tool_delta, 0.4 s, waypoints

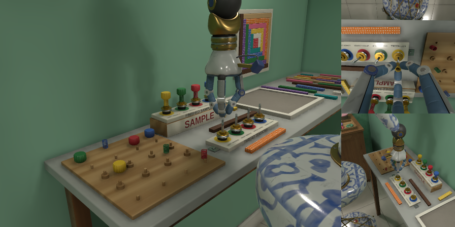R 122 221 677, 1 100 0, -97 1 -24, 10, tips 0 -13 146, 11 6 147, -12 6 146. Base. Camera 314, -1 32 95, 100 4 0

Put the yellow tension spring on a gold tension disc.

R501500503500500500490t500504498i494497497m505497498 B500500500
